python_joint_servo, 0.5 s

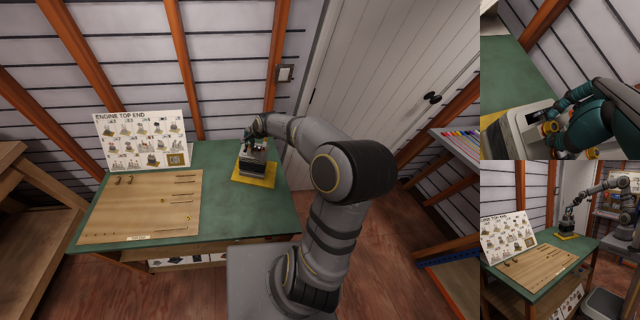R joints 19 16 29 105 -9 24 0, 543 79 230, 0 0 -100, 97 23 0, 7, tips 6 25 105, 20 51 106, 5 37 58. Torso joints 577. Base. Camera 17 154 746, 65 -4 -76, -6 -100 0
arm.servo_j([0.329, 0.286, 0.499, 1.834, -0.163, 0.416, 0.004])
arm.gripper.move(0.007)
arm.move_thumb(0.006, 0.025, 0.105)
arm.move_index(0.020, 0.051, 0.106)
arm.move_middle(0.005, 0.037, 0.058)
torso.move(0.577)
base.move(0.000, 0.000, 0.000)

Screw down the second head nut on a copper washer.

arm.servo_j([0.328, 0.286, 0.499, 1.833, -0.164, 0.416, 0.005])
arm.gripper.move(0.000)
arm.move_thumb(0.016, 0.042, 0.102)
arm.move_index(0.017, 0.034, 0.101)
